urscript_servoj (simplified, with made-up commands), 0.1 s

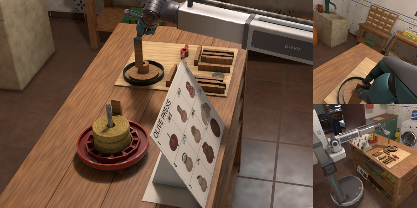R joints 11 94 211 -31 -65 81, 825 -231 213, 33 5 -94, 18 -98 1, 0, tips 15 42 122, 16 62 122, 6 33 71, -8 29 64, -17 31 57. Torso joints 712. Base. Camera 286 1400 1137, 23 -78 -58, -97 -25 -5
servoj([0.1970, 1.6344, 0.211, -0.5396, -1.1336, 1.4086])
rq_move(255)
set_thumb([0.015, 0.042, 0.122])
set_index([0.016, 0.062, 0.122])
set_middle([0.006, 0.033, 0.071])
set_ring([-0.008, 0.029, 0.064])
set_little([-0.017, 0.031, 0.057])
set_torso([0.712])
set_base([0.000, 0.000, 0.0000])

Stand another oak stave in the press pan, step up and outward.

servoj([0.1159, 1.6392, 0.199, -0.5276, -1.1340, 1.4012])
set_thumb([0.017, 0.053, 0.117])
set_index([0.017, 0.051, 0.120])
set_ring([-0.008, 0.029, 0.063])
set_little([-0.016, 0.031, 0.058])
set_base([0.000, 0.000, 0.0001])
